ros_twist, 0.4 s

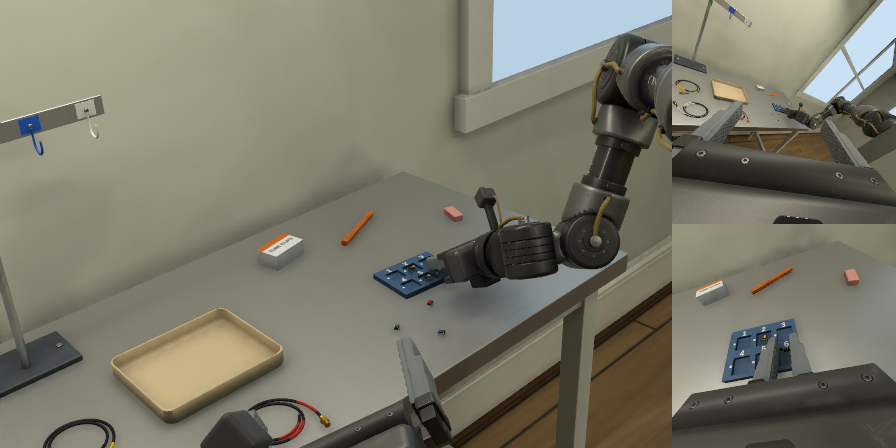R 334 -682 24, 55 -70 -45, -78 -62 0, 17. L 432 30 323, 13 -99 -7, -90 -15 40, 110. Camera 371 484 684, 10 -89 -45, -99 -7 -7

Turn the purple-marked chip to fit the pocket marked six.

right_twist: {linear: {x: 0.003, y: -0.005, z: 0.006}, angular: {x: 0.42, y: 0.33, z: 0.02}}
right_gripper: {position: 0.017}
left_twist: {linear: {x: 0.000, y: 0.000, z: 0.000}, angular: {x: 0.00, y: 0.00, z: 0.00}}
left_gripper: {position: 0.110}
